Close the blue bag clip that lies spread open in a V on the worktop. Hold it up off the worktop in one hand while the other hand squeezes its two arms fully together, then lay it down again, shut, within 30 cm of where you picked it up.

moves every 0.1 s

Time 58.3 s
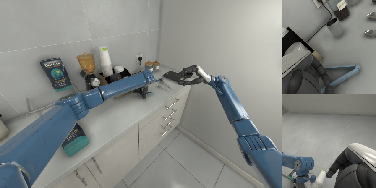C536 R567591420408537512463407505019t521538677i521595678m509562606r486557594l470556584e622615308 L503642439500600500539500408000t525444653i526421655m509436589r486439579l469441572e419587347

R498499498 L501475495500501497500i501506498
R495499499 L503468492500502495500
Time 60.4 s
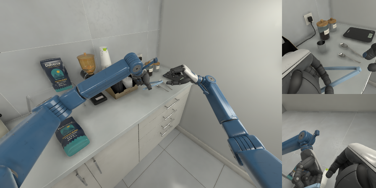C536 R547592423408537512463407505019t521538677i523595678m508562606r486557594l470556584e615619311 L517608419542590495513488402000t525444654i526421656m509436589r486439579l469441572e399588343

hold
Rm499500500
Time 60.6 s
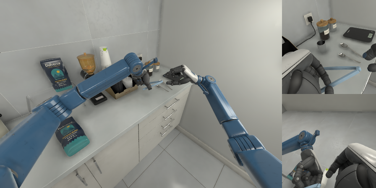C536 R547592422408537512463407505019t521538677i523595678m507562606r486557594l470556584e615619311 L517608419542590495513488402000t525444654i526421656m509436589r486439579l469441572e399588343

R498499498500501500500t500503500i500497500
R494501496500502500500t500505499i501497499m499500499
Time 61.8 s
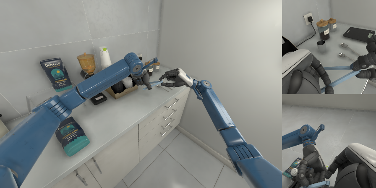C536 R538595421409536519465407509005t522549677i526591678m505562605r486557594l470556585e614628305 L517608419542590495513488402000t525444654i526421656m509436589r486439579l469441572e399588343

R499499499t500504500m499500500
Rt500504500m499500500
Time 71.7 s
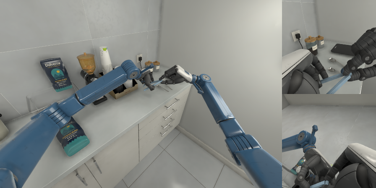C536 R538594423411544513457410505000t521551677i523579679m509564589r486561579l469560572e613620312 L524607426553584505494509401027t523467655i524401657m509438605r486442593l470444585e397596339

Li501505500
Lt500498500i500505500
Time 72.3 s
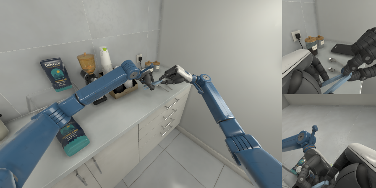C536 R538594423411544513457410506000t521551677i523579679m509564589r486561579l469560572e613620312 L524607426553584505494509401016t524461655i525409657m509438605r486442593l470444585e397596339

Lt501497500i501505500
Lt500497500i500505500
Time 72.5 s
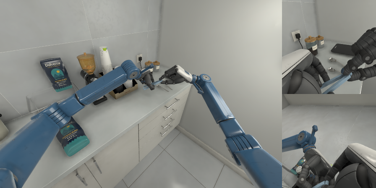C536 R538594423411544513457410506000t521551677i523579679m509564589r486561579l469560572e613620312 L524607426553584505494509401013t524459655i525412657m509438605r486442593l470444585e397596339

Lt500496500i499500500
Lt500496499
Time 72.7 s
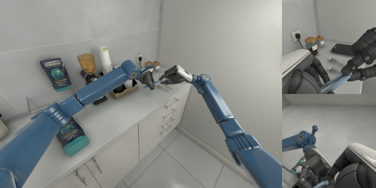C536 R538594423411544513457410506000t521551677i523579679m509564589r486561579l469560572e613620312 L524607426553584505494509401011t524458655i525414657m509438605r486442593l470444585e397596339

Lt500495499i500498499
Lt500496500
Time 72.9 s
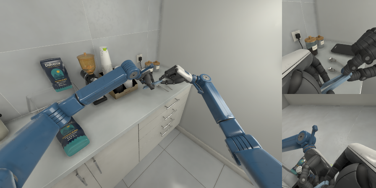C536 R538594423411544513457410506000t522551677i523579679m509564589r486561579l469560572e613620312 L524607426553584505494509401009t524455655i525412657m509438605r486442593l470444585e397596339

Lt500496500
Lt500496500
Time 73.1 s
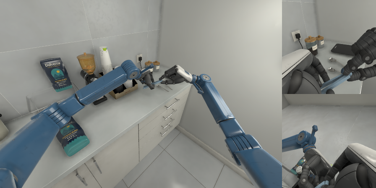C536 R538594423411544513457410506000t522551677i523579679m509564589r486561579l469560572e613620312 L524607426553584505494509401007t524453655i525411656m509438605r486442593l470444585e397596339

hold
Lt500502500
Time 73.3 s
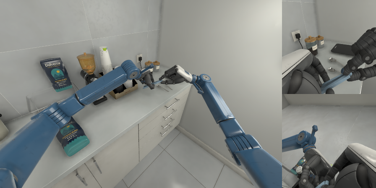C536 R538594423411544513457410506000t522551677i523579679m509564589r486561579l469560572e613620312 L524607426553584505494509401005t524451655i525411656m509438605r486442593l470444585e397596339

Lt501497498i501505498m500500498r500500499l500500498
Rt502508498i502490497 Lt502490495i502512495m500501495r500500496l500500496
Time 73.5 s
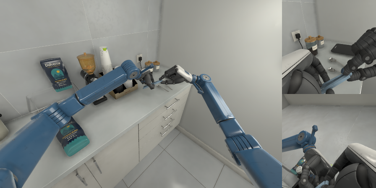C536 R538594423411544513457410506000t522551677i523579679m509564589r486561579l469560572e613620312 L524607426553584505494509401006t524452655i525412656m509438605r486442593l470444585e397596339

Lt502484492i503516492l501500496
Li502513494m500500495r500500496l501499496
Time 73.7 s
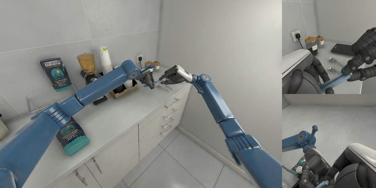C536 R538594423411544513457410506000t522550677i523579679m509564589r486561579l469560572e613620312 L524607426553584505494509401001t525449653i526415655m509439602r486442591l470444582e397596339

Lt502486494i502513494m500500495r500500496l501499496
Lt502487495m500500496r500500496
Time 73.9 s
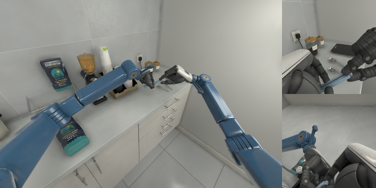C536 R538594423411544513457410506000t522550677i523579679m509564589r486561579l469560572e613620312 L524607426553584505494509401000t525446652i526418654m509439598r486443588l470443579e397596339

Lt502488495i502512495m500500496r500499496l500499497
Rt500510497 Lt502487495m500500496r499499496l500499497
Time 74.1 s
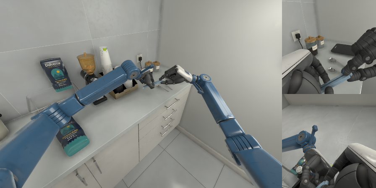C536 R538594423411544513457410506000t522550677i523579679m509564589r486561579l469560572e613620312 L524607426553584505494509401000t524446653i526417655m509439596r486442585l470443577e397596339

Lt502487494m500500496r499499496l500499497
Lm500499496r499499497l500499497
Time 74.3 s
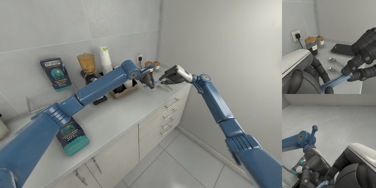C536 R538594423411544513457410506000t522550677i523579679m509564589r486561579l469560572e613620312 L524607426553584505494510401000t524447653i526417655m509439593r486442583l470442575e397596339

Rt501506499i501494498
R500498498t500501500i500499500 Li503514493m500498498r500498498l500499498
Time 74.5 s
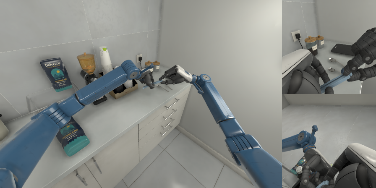C536 R538594423411544513457410506000t522550677i523579679m509564589r486561579l469560572e613620312 L524607426553584505494510401000t524447653i526417655m509438590r486441581l469441573e397596339

R501498498t500499500i500501500e501495503
hold
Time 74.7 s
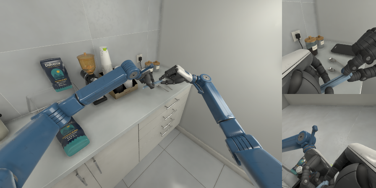C536 R538594423411544513457410506002t522549677i523580679m509564589r486561579l469560572e614619311 L524607426553584505494510401000t524447653i526417655m509437589r486440580l469441572e397596339

R502497499t500499500i500501500
R505496498i500501500
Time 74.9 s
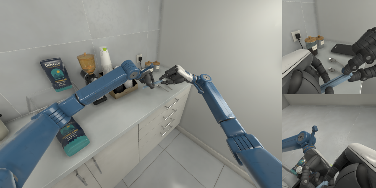C536 R538593423411544513457410505003t522548677i523580679m509564589r486561579l469560572e614619312 L524607426553584505494509401000t524447653i527417655m509437589r486440580l469441572e397596339

R511494497t500496500i499504500 L498500500
R519493496t500493499i498510499m500500503r500497504l500499502 L497502501500498502500
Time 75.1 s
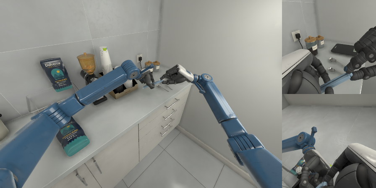C536 R541593423411544513457410506004t522547677i523581679m509564589r486561579l469560572e615619311 L524607426553584505494509401000t524447653i527417655m509437589r486440580l469441572e397596339

R527493496500500501500t500491499i498512499m500498510r500497509l501497508 L495507504498495505500
R534495495500499503500t500490500i499511500m500499507r500498506l501498505 L494512507497492509500
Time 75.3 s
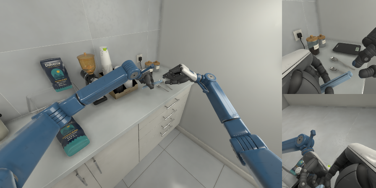C536 R546591422411543514457410505013t522541676i522589678m509563593r486558584l469558575e618618310 L523609427551586506498508400000t524447653i527417655m509437589r486440580l469441572e398595339

R537498495500499503500t500492500i500508500m500497507r500499503l501498508 L491516510496490512500
R538499496500499503500t500496500m500498506r500500503l501499506e508491501 L490518511495489514500
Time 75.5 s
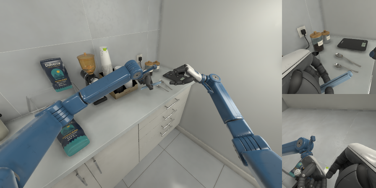C536 R554591421410541513459409505021t521536677i522595679m509562598r486558587l469557579e619618309 L521613430543590507504505400000t524447653i527417655m509437589r486440580l469441572e401594341

R535499496500499503500t500499500e507490503 L489519512495488515500
R528498496500499503500t500501500i499501500m500500503r500500503e503492504 L489520512495487515500
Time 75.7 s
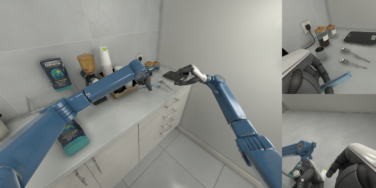C536 R560591421409539513461408505023t521534676i522597678m509560602r486557589l470556583e622616309 L519616432536593506510503401000t524447653i527417655m509437589r486440580l469441572e406591343

R518499497m500501502r500500503l500500501e500493505 L489519513496487515500
R507499498m499501502r500500503 L488520512495488515500
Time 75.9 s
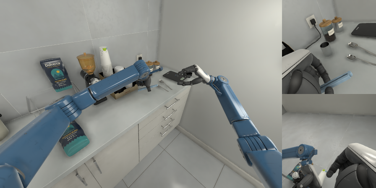C536 R566591420408537513463407505022t521535676i521598678m509560603r486557591l470556584e622616308 L515622436523597506521500402000t524447653i527417655m509437589r486440580l469441572e411589346

Rm499501502r500500503 L489522511495489515500
L490525510496490513500
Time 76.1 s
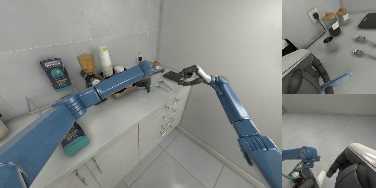C536 R567591420408537513463407505023t521535676i521598678m509561604r486557593l469556584e623615308 L513627438513599503529499404000t524447653i527417655m509437589r486440580l469441572e417587347

Rm500501501 L493527508498492510500
L495529506499494508500e523502502
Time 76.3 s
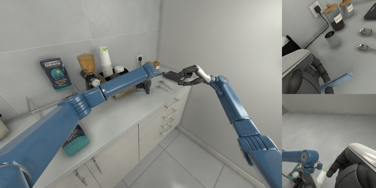C536 R567591420408537513463407505023t521535676i521598678m509561605r486557594l470556584e623615308 L511633440506600501535499406000t524447653i527417655m509437589r486440580l469441572e423588348

L496527503499496506500
L497521501500498503500
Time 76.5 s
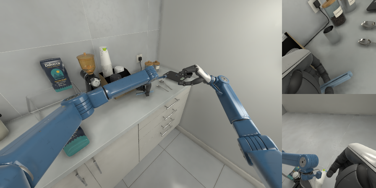C536 R567591420408537512463407505023t521535676i521598678m509561605r486557594l470556584e623615308 L510639441501600500538499407000t524447653i527417655m509437589r486440580l469441572e426588348

L497515500
L498509499501499501500
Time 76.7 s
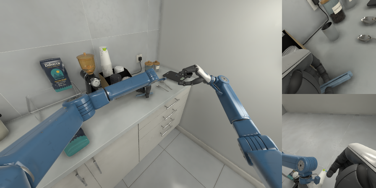C536 R567591420408538512463407505023t521535676i521598678m509562605r486557594l470556584e623615308 L509643441501600500539500408000t524447653i527417655m509437589r486440580l469441572e426590348

L499504499
L500501499500500500500
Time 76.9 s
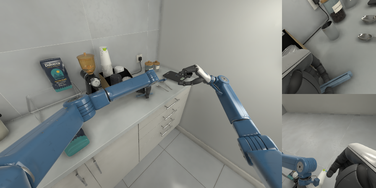C536 R567591420408538512463407505023t521535676i521598678m509562605r486557594l470556584e623615308 L509644442500600501539501408000t524447653i527417655m509437589r486440580l469441572e427590348

hold
hold
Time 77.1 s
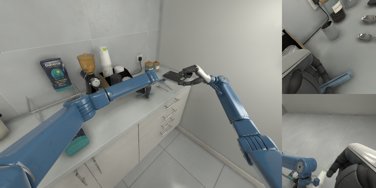C536 R567591420408537512463407505023t521535676i521598678m509562605r486557594l470556584e623615309 L509644442500600500539500408000t524447653i527417655m509437589r486440580l469441572e427590348

L499501498t502492497i501509496
L498501498t500499499i500502499
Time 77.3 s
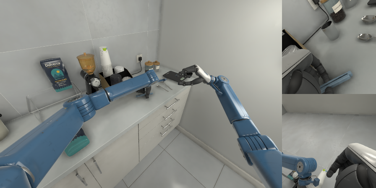C536 R567591420408537512463407505023t521535676i521598678m509562605r486557594l470556584e623615309 L509644442500600501539501408000t524447653i526417655m509437589r486440580l469441572e427590348

Lt500501500i500499500
hold
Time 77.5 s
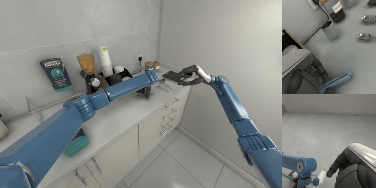C536 R567591420408537512463407505023t521535676i521598678m509562605r486557594l470556584e622615309 L509644442500600501539501408001t524449653i526417655m509437589r486440580l469441572e427590348

Li500499501
L499500498t500500499i500498501
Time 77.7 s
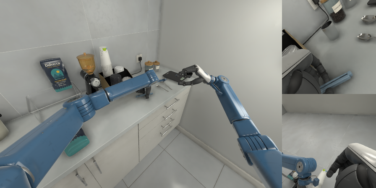C536 R567591420408537512463407505023t521535676i521598678m509562605r486557594l470556584e622615309 L509644442500600501539501408002t524449653i527416655m509437589r486440580l469441572e427590348

L499497498t500503500i499495501
R499498499 L498492498t500511502i498490501m500501506r500503504l500501502
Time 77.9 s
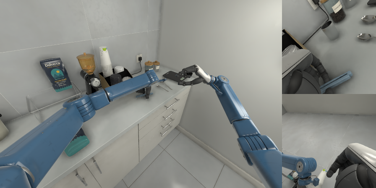C536 R567591420408537512463407505023t521535676i521598678m509562605r486557594l470556584e622615309 L509644441500600500539500408004t524450653i526414655m509437589r486440580l469441572e427590348

L497485498t500514502i498487501m500502510r500502509l501503508
R499498498 L495478496t500502501i499500501m500502510r500500507l501502505
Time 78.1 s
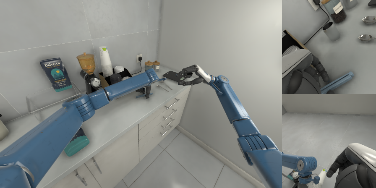C536 R567591420408537512463407505023t521535676i521598678m509562605r486557594l470556584e623615308 L509641441500600500539500408016t524459655i525406656m509438595r486442584l469443575e426589348

L490472492t500500499i499501500m499500508r500501504l502503505e492488503
L484468488t500502500i500499500m499499506r500500503l501502504e484486502
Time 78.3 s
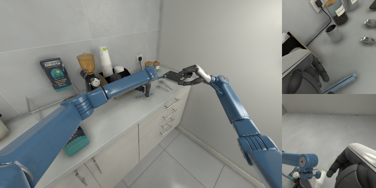C536 R567591420408537512463407505023t521535676i521598678m509562605r486557594l470556584e623615308 L507636440500600501539501408014t524458655i524408657m509439601r486442588l470444579e423587348

L478465484t499508501i499493500m500500503
L474465480t499507500i499494500m500500502r500500503l500500503
